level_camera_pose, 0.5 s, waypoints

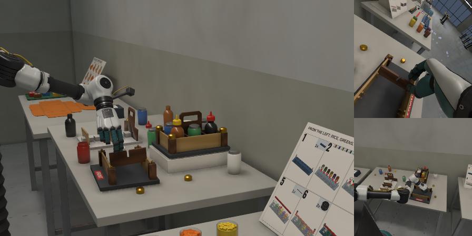R -214 463 1570, 8 100 2, 29 -1 -96, 16, tips 15 31 124, 24 62 126, 6 63 125, -10 40 66, -21 38 60. Base. Camera 1431, -1 23 97, 100 2 0
R446616643508600502529499404016t500500500i500500500m500500500r500500500l500500500 B500500500

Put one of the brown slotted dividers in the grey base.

R444622642507600502528500404016m501500500l500501499
